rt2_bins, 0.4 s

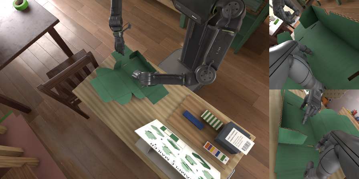R 460 -194 51, 1 10 -99, 64 77 8, 18, tips 14 18 91, 14 61 91, 5 36 62, -8 34 56, -18 33 50. L 501 12 11, 0 -1 -100, 9 100 -1, 62, tips 13 12 103, 13 -89 104, 5 -37 62, -8 -33 56, -18 -33 50. Base. Camera 779 454 1071, -17 -36 -92, -75 65 -11

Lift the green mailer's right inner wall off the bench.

0 130 87 125 126 120 204 197 128 128 128 128 128 128 128 128 128 128 128 128 128 128 128 128 128 128 128 128 128 106 128 128 128 128 128 128 128 128 128 128 128 128 128 128 128 128 128 128
